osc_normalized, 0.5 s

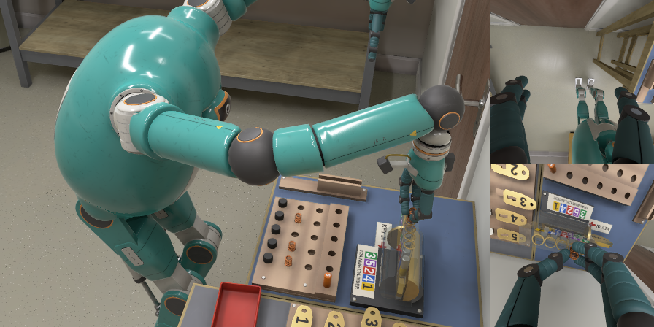R 609 -306 158, -1 3 -100, -31 95 3, 2, tips 0 -11 145, 12 8 146, -12 9 147. L 495 223 203, 0 0 -100, 0 -100 0, 126, tips 0 75 145, 12 -74 147, -12 -74 147. Base. Camera 492 -1180 974, -17 74 -65, 98 22 0

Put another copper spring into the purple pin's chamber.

[-0.006, 0.000, -0.053, 0.000, 0.000, 0.000, 1.00, 0.000, 0.000, 0.000, 0.000, 0.000, 0.000, 0.000, 0.000, 0.000, 0.000, 0.000, 0.000, 0.000, 0.000, 0.000, -1.00, 0.000, 0.000, 0.000, 0.000, 0.000, 0.000, 0.000, 0.000, 0.000, 0.000, 0.000, 0.000]
